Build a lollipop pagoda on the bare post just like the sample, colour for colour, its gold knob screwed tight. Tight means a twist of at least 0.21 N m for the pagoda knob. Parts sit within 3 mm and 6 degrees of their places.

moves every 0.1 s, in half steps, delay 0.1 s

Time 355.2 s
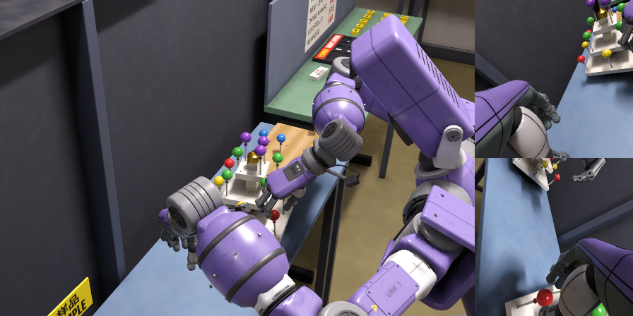C533 R526710514484594531408498460033t515523625i524571625m507571625r490540566e571664584 L478691457500600500539500408042t515482624i524425626m506425626r490459566e536671390

R499516506
R503508504
R507504505
R507502505
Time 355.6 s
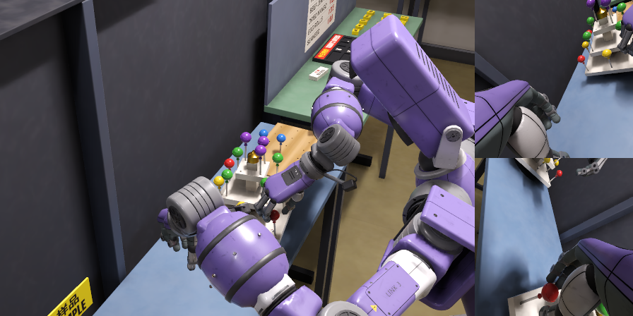C533 R526713516484594531408498460033t515523625i524571625m507571625r490540566e571666585 L478691457500600500539500408042t515482624i524425626m506425626r490459566e536671390

R507502503
R504500501
R502500502
hold
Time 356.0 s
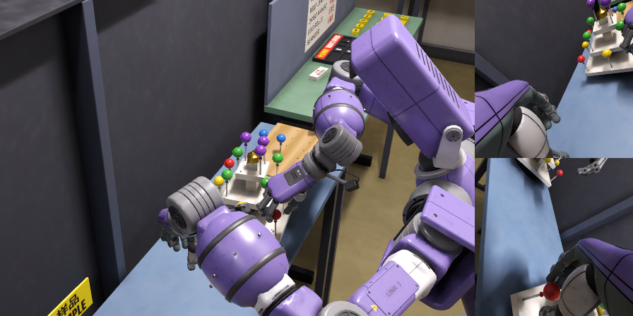C533 R527713516484594531408498460033t515523625i524571625m507571625r490540566e572666586 L478691457500600500539500408042t515482624i524425626m506425626r490459566e536671390

hold
hold
R504500499
R506498501
R506498501
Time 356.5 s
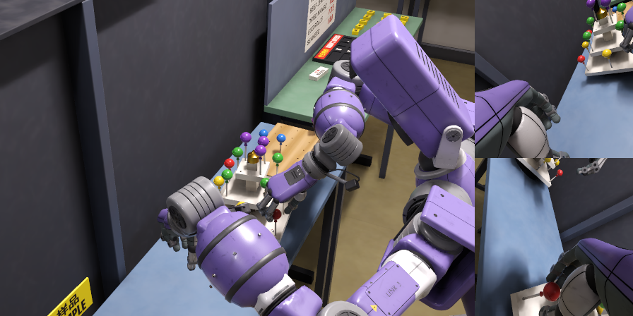C533 R527713516484594531408498460033t515523625i524571625m507571625r490540566e572666586 L478691457500600500539500408042t515482624i524425626m506425626r490459566e536671390

hold
hold
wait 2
R502500500
hold
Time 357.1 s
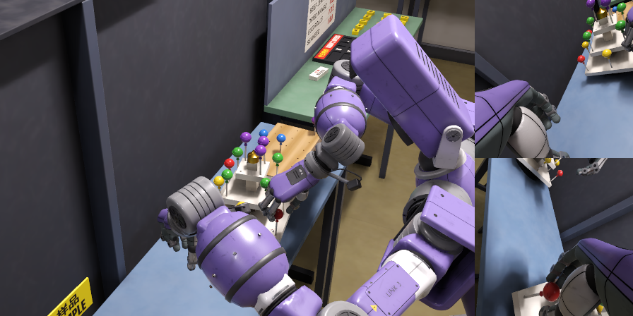C533 R528713517484594531408498460033t515523625i524571625m507571625r490540566e572666586 L478691457500600500539500408042t515482624i524425626m506425626r490459566e536671390

R500500500
R496500499
R495500497
R497494496
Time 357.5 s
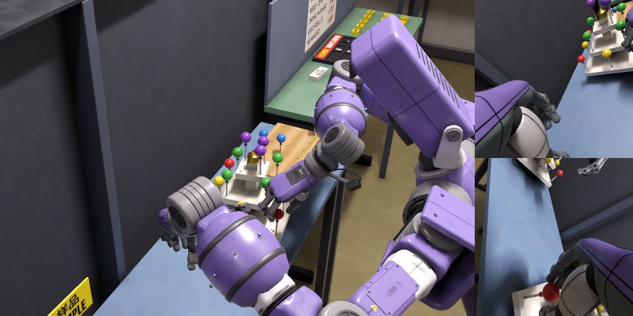C533 R528713516484594531408498460033t515523625i524571625m507571625r490540566e572666586 L478691457500600500539500408042t515482624i524425626m506425626r490459566e536671390

R499486496
R501480494
R503476493
R501460496e506468499
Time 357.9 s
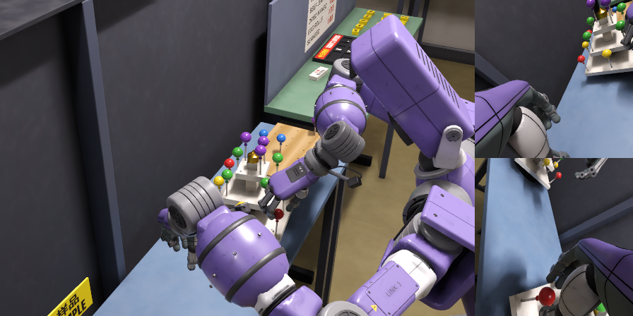C533 R528709515484594531408498460033t515523625i524571625m507571625r490540566e571664585 L478691457500600500539500408042t515482624i524425626m506425626r490459566e536671390

R498440502
R488426514
R480424524
R476446528
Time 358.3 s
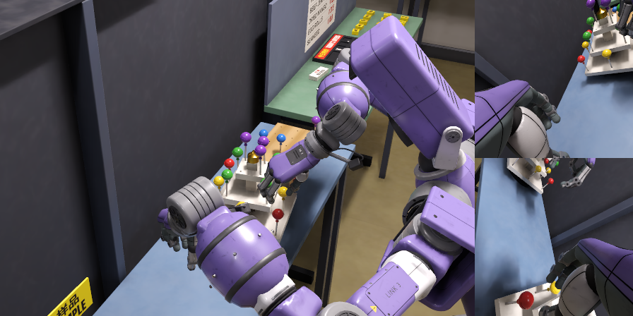C533 R526696518484594531408497460033t515523625i524571625m507571625r490540566e575656586 L478690457500600500539500408042t515482624i524425626m506425626r490459566e536671390

R476470526
R476488526
R480496524
R487500516
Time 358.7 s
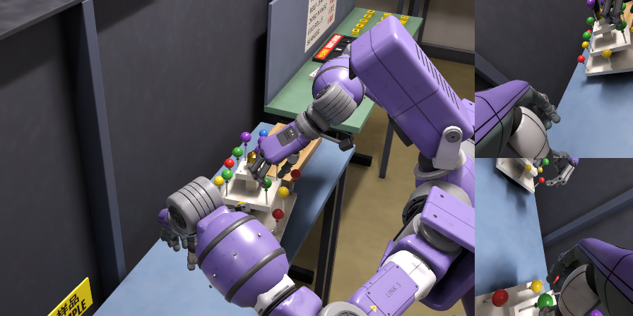C533 R521692523484594531408498460033t515523625i524571625m507571625r490540566e577656588 L478691457500600500539500408042t515482624i524425626m506425626r490459566e536671390

hold
hold
hold
R498514502
R497526505
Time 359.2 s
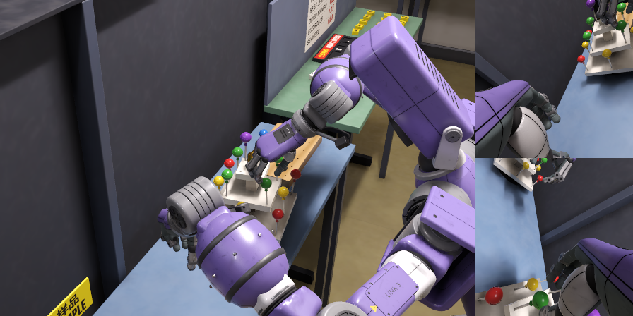C533 R520692524484594531408497460033t515523625i524571625m507571625r490540566e577657589 L478691457500600500539500408042t515482624i524425626m506425626r490459566e536671390

R495528507
R497522507e503508508
R497518505e503504506
R496510503
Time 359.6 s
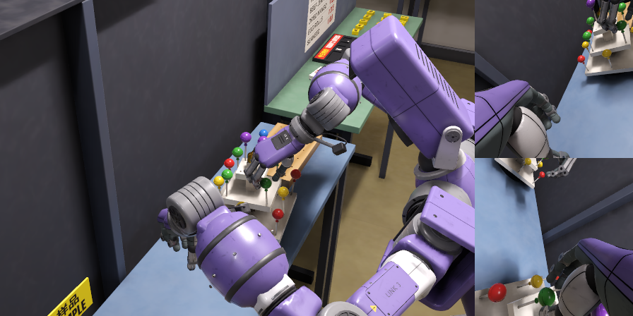C533 R520697525484594531408498460033t515523625i524571625m507571625r490540566e577659590 L478690457500600500539500408042t515482624i524425626m506425626r490459566e536671390

R494506501
R494500499
R496500499
hold
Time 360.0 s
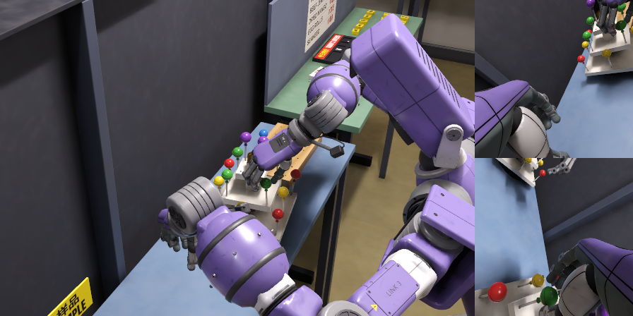C533 R518698525484594531408498460033t515523625i524571625m507571625r490540566e577660590 L478691457500600500539500408042t515482624i524425626m506425626r490459566e536671390

hold
hold
R507500503
R513500506
R515498506
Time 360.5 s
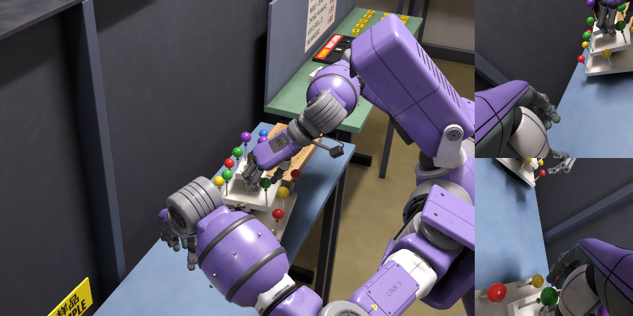C533 R519698525484594531408498460033t515523625i524571625m507571625r490540566e578660591 L478691457500600500539500408042t515482624i524425626m506425626r490459566e536671390

R513498506
R511500504
R507500503
hold
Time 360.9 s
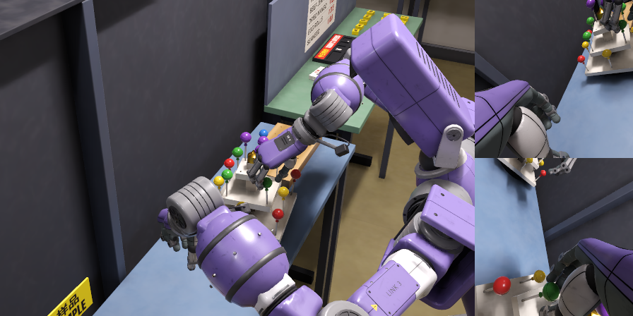C533 R522698526484594531408497460033t515523625i524571625m507571625r490540566e579660592 L478691457500600500539500408042t515482624i524425626m506425626r490459566e536671390

hold
hold
R502500500
R506500501
R507500503
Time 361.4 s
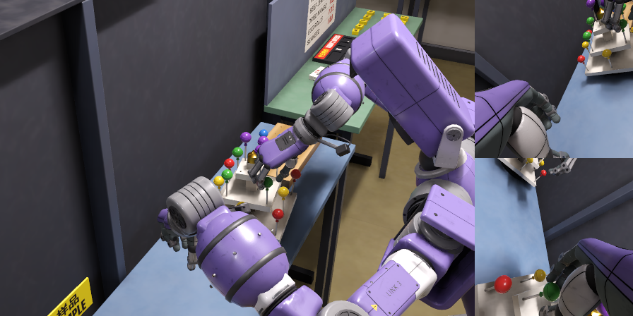C533 R522698526484594531408498460033t515523625i524571625m507571625r490540566e579660592 L478691457500600500539500408042t515482624i524425626m506425626r490459566e536671390

hold
hold
R500500500
hold
